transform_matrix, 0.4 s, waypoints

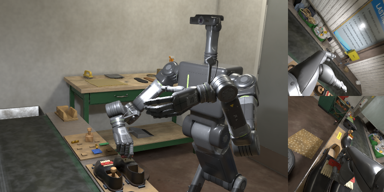R 472 -63 91, -2 1 -100, 29 96 0, 9, tips 17 30 107, 18 62 109, 7 45 63, -10 43 56, -22 42 50. L 589 212 445, 24 -96 -12, -92 -26 29, 96, tips 15 12 123, 21 -106 124, 4 -106 125, -13 -107 122, -28 -104 102. Base. Camera 1312 908 688, -67 -70 -24, -73 68 4
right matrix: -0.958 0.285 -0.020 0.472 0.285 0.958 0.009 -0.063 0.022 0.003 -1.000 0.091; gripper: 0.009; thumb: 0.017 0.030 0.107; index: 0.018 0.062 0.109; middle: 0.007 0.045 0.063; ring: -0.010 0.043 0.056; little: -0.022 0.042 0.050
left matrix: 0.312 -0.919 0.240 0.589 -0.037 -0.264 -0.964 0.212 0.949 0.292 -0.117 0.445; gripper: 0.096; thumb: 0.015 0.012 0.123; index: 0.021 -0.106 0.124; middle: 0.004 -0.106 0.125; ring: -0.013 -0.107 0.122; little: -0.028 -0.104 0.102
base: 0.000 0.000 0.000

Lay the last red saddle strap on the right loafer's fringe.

right matrix: -0.959 0.281 -0.046 0.461 0.281 0.960 0.014 -0.066 0.048 0.000 -0.999 0.082; gripper: 0.000; thumb: 0.017 0.036 0.104; index: 0.019 0.054 0.105; middle: 0.007 0.044 0.063; little: -0.021 0.041 0.051
left matrix: 0.312 -0.919 0.240 0.589 -0.038 -0.265 -0.964 0.212 0.949 0.291 -0.118 0.445
